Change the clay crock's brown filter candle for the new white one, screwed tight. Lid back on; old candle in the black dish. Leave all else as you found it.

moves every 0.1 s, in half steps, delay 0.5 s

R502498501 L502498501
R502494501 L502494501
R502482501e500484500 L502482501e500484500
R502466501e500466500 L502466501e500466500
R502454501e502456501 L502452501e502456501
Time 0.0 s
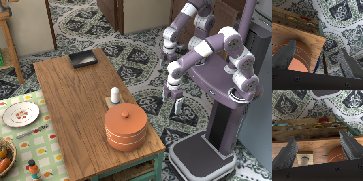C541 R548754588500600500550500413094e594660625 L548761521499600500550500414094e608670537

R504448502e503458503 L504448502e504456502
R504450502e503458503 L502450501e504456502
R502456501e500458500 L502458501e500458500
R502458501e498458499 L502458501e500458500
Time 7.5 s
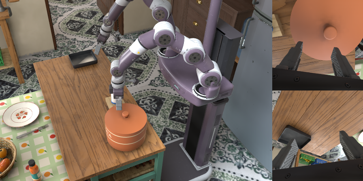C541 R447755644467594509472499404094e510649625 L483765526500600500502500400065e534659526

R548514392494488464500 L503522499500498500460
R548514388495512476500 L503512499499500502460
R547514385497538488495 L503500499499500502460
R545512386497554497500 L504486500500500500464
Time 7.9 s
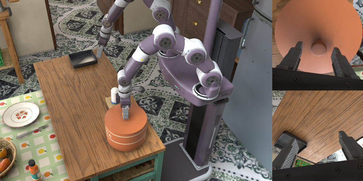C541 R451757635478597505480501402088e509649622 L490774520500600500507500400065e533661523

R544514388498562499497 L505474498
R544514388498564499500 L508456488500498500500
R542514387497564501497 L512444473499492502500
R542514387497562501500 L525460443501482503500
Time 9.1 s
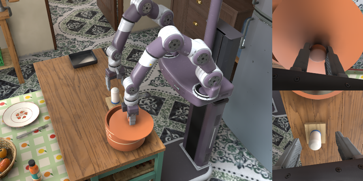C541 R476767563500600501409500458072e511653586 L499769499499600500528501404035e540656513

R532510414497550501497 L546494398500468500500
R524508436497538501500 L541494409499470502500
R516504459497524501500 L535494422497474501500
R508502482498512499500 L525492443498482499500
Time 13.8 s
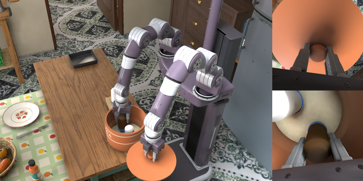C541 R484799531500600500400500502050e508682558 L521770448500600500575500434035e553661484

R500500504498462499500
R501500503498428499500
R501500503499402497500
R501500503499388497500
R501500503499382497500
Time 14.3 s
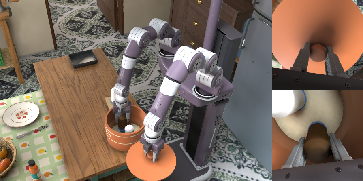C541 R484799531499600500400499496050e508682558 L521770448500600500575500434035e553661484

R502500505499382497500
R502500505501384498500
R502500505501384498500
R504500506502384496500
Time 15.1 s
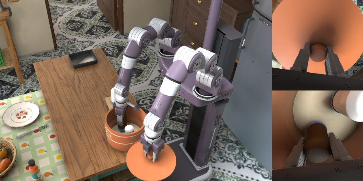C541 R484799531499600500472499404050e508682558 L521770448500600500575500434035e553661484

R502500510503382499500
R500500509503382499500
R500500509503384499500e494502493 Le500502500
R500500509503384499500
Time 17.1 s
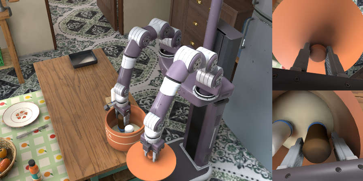C541 R484799531500600500437500577061e508682558 L520770448500600500575500434035e553661484

R501498503499620502500
R501498503500620500500
R501500503500618500500
R503500503502618501500
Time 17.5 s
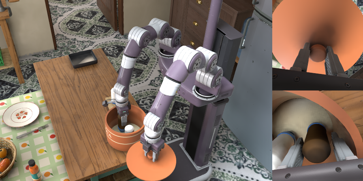C541 R484799531500600500479500598061e508682558 L521770448500600500575500434035e553661484

R503498503500618500500
R501498503500620500500
R500498504500620500500
R500498504500620500500
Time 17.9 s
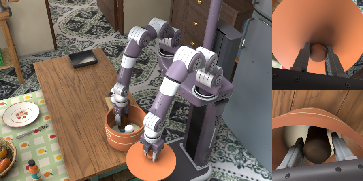C541 R484799531500600500554500584061e508682558 L520770448500600500575500434035e553661484

R501498503501618503500
R501498503501620503500
R501498503500618500500
R501498503500618500500
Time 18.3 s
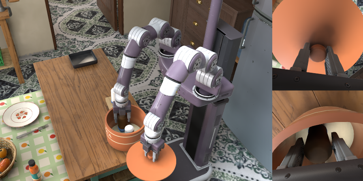C541 R484799531500600500600500499061e508682558 L521770448500600500575500434035e553661484

R501498503499620502500
R501498503499618502500
R503498503500618500500
R503498503500620500500
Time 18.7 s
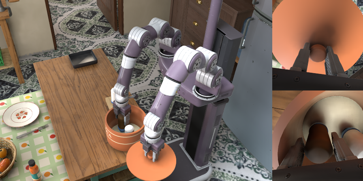C541 R484799531499600501561501421061e508682558 L521770448500600500575500434035e553661484

R501498503499620502500
R501498503499620502500e496498494 Le500502500
R501498503500618500500
R501498503500620500500
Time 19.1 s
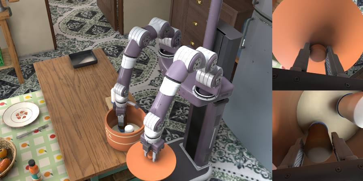C541 R484799531500600500477500403061e508682558 L520770448500600500575500434035e553661484

R501498503501616503500
R501498503501590503500
R501498503500562500460
R501498503500532500460
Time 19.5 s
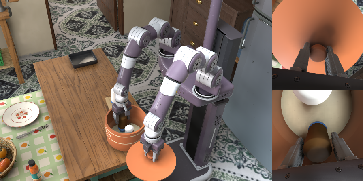C541 R484799531500600500410500457061e508682558 L521770448500600500575500434035e553661484

R503498503500510500460
R500498504499500502490
R500498504499498502490
R500498504499500502490
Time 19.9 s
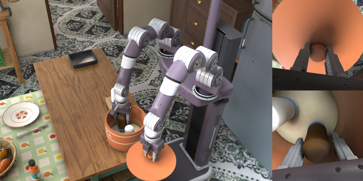C541 R484799531500600500407500536061e508682558 L521770448500600500575500434035e553661484

hold
hold
hold
hold
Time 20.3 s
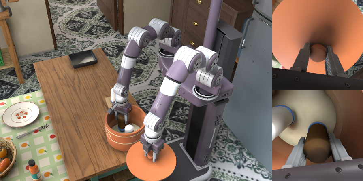C541 R484799531500600500413500549049e508682558 L521770448500600500575500434035e553661484

R500498504499462502500
R500498504498422499500
R500498504498396499500
R500498504498384499500
R500498504498380499500
R500498504499378497500
R502498505499378497500
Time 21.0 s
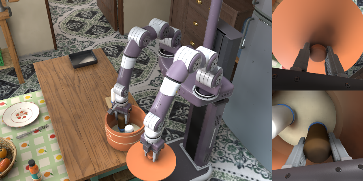C541 R484799531500600500408500540049e508682558 L521770448500600500575500434035e553661484

R502498505499380497500
R502498505499380497500
R502498505500380496500
R502500505502378496500
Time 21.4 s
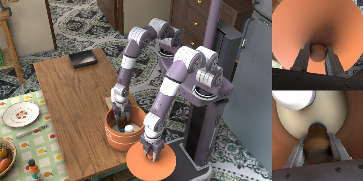C541 R484799531499600501408499461049e508682558 L521770448500600500575500434035e553661484

R502500505502378496500
R504500506502380496500
R504500506503380497500
R503500508503380497500
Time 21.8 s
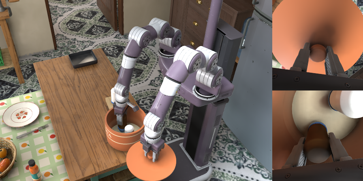C541 R484799531498600500474499404049e508681558 L521770448500600500575500434035e553661484

R501500507503380497500
R501500507503380497500
R501500507503382499500
R501500507504382500500
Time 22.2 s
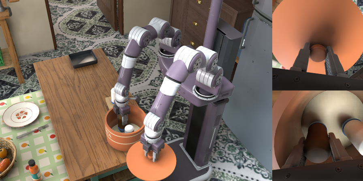C541 R484799531498600499550500414049e508681558 L521770448500600500575500434035e553661484

R501500507504382500500
R501500507504378502500
R501500507502378501500
R499500506502382501500
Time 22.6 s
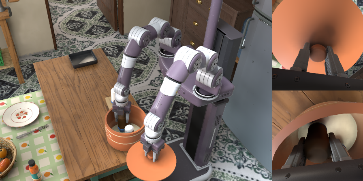C541 R484799531499600498600501497049e508681559 L521770448500600500575500434035e553661484

R499500506502382501500
R499500506502380501500
R499500506501386503500
R499502506501408503500
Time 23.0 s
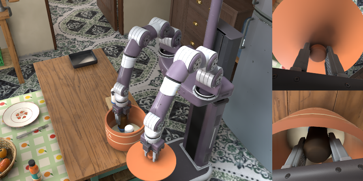C541 R484799531500600499565501576049e508681559 L521770448500600500575500434035e553661484

R500500504499438502512
R500500504499466502500
R498496504501496503500
R501496503502536501500
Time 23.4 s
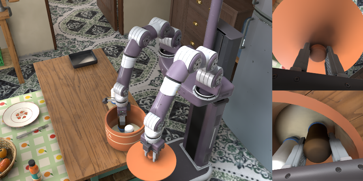C541 R484799531501600499493501600049e508682559 L521770448500600500575500434035e553661484

R502496501500574500500
R501498503499600502500
R500498504499612502500
R503498503500618500500
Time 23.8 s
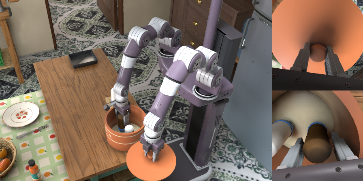C541 R484799531500600500437500577061e508682559 L520770448500600500575500434035e553661484

R501498503500620500500
R501498503502620501500e496498494 Le500502500
R501498503502620501500
R501498503499618502500
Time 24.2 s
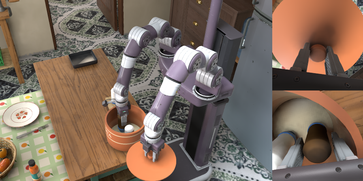C541 R484798531500600500479500598061e508682559 L521770448500600500575500434035e553661484

R501498503499618502500
R503498503500620500500
R501498503500620500500
R501498503500618500500
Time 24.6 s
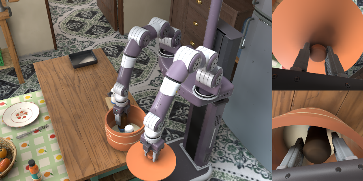C541 R484799531500600500554500584061e508681558 L521770448500600500575500434035e553661484

R501498503500620500500
R501498503500618500500
R501498503500618500500
R501498503502618501500
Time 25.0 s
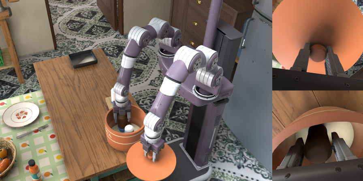C541 R484799531500600500600500510061e508681558 L521770448500600500575500434035e553661484

R501498503502620501500
R501498503499620502500
R501498503499618502500
R503498503499620502500
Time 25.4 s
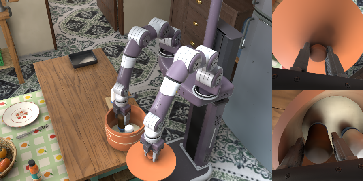C541 R484799531500600500570500428061e508681558 L521770448500600500575500434035e553661484

R503498503499620502500
R501498503500620500500
R501498503500618500500
R501498503500618500500
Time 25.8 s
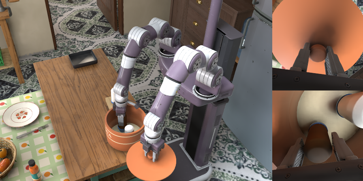C541 R484799531500600501488501401061e508681558 L521770448500600500575500434035e553661484

R501498503499614502500
R501498503501590503500
R501498503500562500460
R501498503500532500460
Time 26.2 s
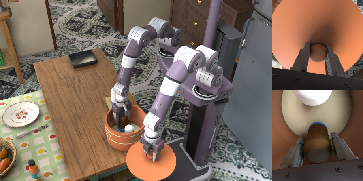C541 R484799531500600500409500458061e508681558 L521770448500600500575500434035e553661484

R500498504500510500460
R500498504500500500490
R500498504500498500490
R500498504500498500490
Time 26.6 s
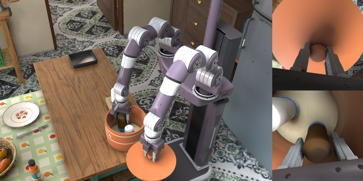C541 R484799531500600500407500536061e508681558 L521770448500600500575500434035e553661484

hold
hold
hold
hold
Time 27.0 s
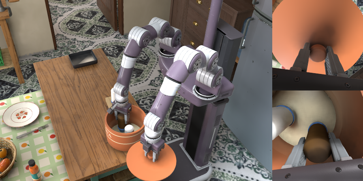C541 R484799531500600500413500549049e508682558 L521770448500600500575500434035e553661484

R500498504500462500500
R500498504500422500500
R500498504500398500500
R500498504500386500500
R500498504498378499500
R502498505498380499500
R503498503499378497500
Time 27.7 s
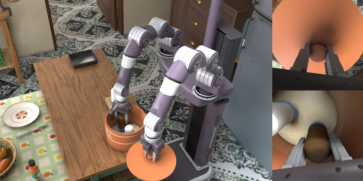C541 R484799531500600500405500532049e508682558 L521770448500600500575500434035e553661484

R503498503499378497500
R502498505499378497500
R502498505501382498500
R502500505501382498500
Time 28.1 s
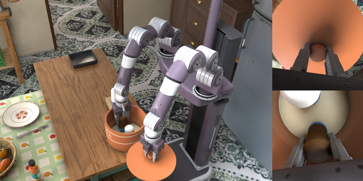C541 R484798531499600500413500450049e508681558 L521770448500600500575500434035e553661484

R502500505502382496500
R504500506502380496500
R504500506502380496500
R504500506503380497500
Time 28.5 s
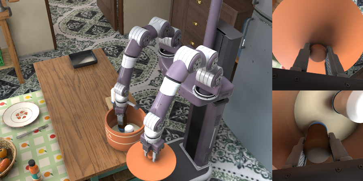C541 R484798531499600500475500403050e509681558 L520770448500600500575500434035e553661484

R503500508503382497500
R501500507503382497500
R501500507503380499500
R501500507503380499500
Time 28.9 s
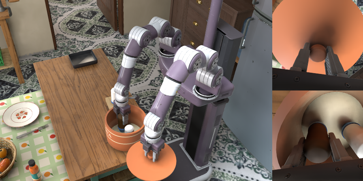C541 R484798531499600499568500427050e508681559 L521770448500600500575500434035e553661484

R501500507503380499500
R501500507503380499500
R501500507502380501500
R501500507502380501500
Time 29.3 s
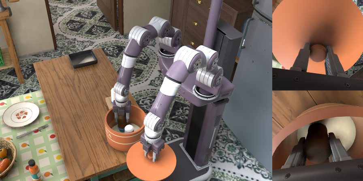C541 R484798531499600499600501507050e508681559 L521770448500600500575500434035e553661484

R499500506502382501500
R499500506502380501500
R499500506502384501500
R499500506502408501500
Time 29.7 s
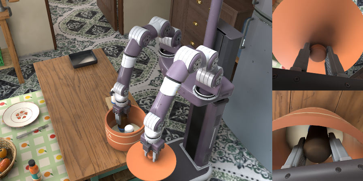C541 R484798531500600499556501583050e508681559 L521770448500600500575500434035e553661484

R500500504502438501512
R500500504502468501500
R500498504499496502500
R501496503499532502500
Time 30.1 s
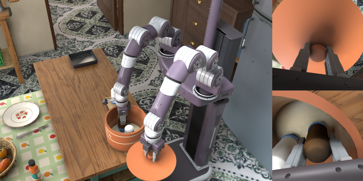C541 R484798531500600499471501596050e508681559 L521770448500600500575500434035e553661484

R501496503500568500500
R501498503500592500500
R501498503502602501500
R501498503502608501500
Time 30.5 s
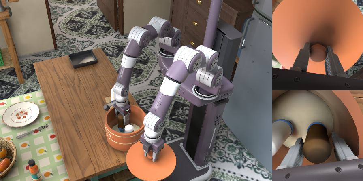C541 R484798531500600500437500577062e508682559 L520770448500600500575500434035e553661484

R501498503499608502500
R501498503499610502500
R501498503500604500500
R501498503500584500500
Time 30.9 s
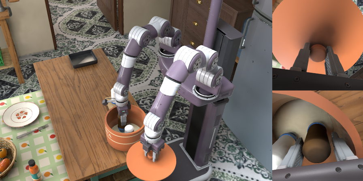C541 R484798531500600500485500599062e508681559 L521770448500600500575500434035e553661484

R503498503500556500460
R503498503500528500460
R501498503500508500460
R503498503500500500490
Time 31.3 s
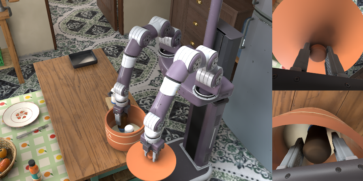C541 R484798531500600500554500584062e509681559 L521770448500600500575500434035e553661484

R503498503500494500490
R503496503500466500490
R503492503500432500500
R503490503500408500500
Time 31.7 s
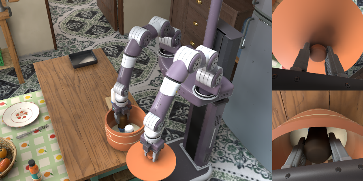C541 R484798531500600500586500551050e509681559 L520770448500600500575500434035e553661484

R503488503500396500500
R503488503500390500500
R502488505501388498500
R502488505501390498500
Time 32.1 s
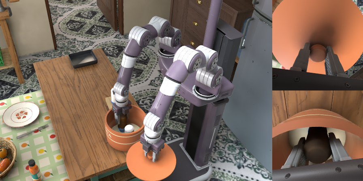C541 R484798531500600500580500560050e509681559 L520770448500600500575500434035e553661484

R502488505501394498500
R502488505501416498500
R502488505501442498500
R502496505500470500500
